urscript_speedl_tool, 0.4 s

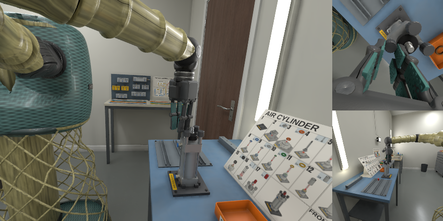R 56 158 485, 0 100 0, 67 0 -75, 20. Base. Camera 376, 1 22 97, 100 -6 0

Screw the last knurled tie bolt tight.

speedl(in_tool([0.003, -0.006, -0.001, 0.00, 0.00, 0.46]), a=5)
rq_move(228)
set_base([0.000, 0.000, 0.000])
